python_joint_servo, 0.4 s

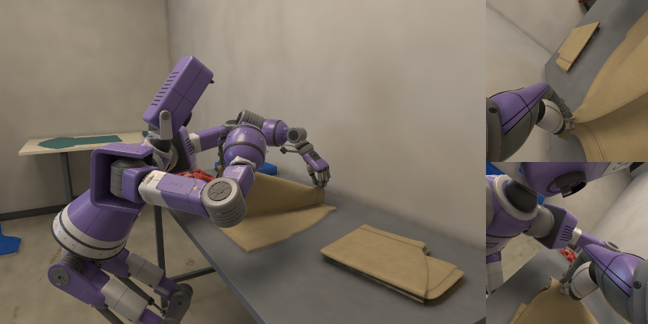R joints 118 29 -52 114 127 -78 -30, 335 35 1018, -15 25 -96, -49 82 29, 0, tips 13 36 124, 22 48 125, 3 49 125, -12 47 122. L joints -39 139 75 71 107 -51 -33, 695 209 891, 19 18 -97, -59 81 3, 0, tips 16 -40 125, 21 -56 126, 5 -53 125, -13 -47 121. Torso joints 262. Base. Camera 464 -1054 1273, -6 97 -22, 100 6 -1
right.servo_j([2.067, 0.508, -0.904, 1.983, 2.225, -1.359, -0.530])
right.gripper.move(0.000)
right.move_thumb(0.013, 0.036, 0.124)
right.move_index(0.022, 0.048, 0.125)
right.move_middle(0.003, 0.049, 0.125)
right.move_ring(-0.012, 0.047, 0.122)
left.servo_j([-0.682, 2.419, 1.314, 1.239, 1.866, -0.898, -0.577])
left.gripper.move(0.000)
left.move_thumb(0.016, -0.040, 0.125)
left.move_index(0.021, -0.056, 0.126)
left.move_middle(0.005, -0.053, 0.125)
left.move_ring(-0.013, -0.047, 0.121)
torso.move(0.262)
base.move(0.000, 0.000, 0.000)

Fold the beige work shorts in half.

right.servo_j([2.044, 0.516, -0.903, 1.996, 2.223, -1.347, -0.536])
right.move_thumb(0.021, 0.078, 0.101)
right.move_index(0.017, 0.024, 0.111)
right.move_middle(0.005, 0.036, 0.118)
left.servo_j([-0.681, 2.418, 1.313, 1.240, 1.862, -0.896, -0.577])
left.move_thumb(0.022, -0.082, 0.100)
left.move_index(0.019, -0.030, 0.114)
left.move_middle(0.005, -0.039, 0.118)
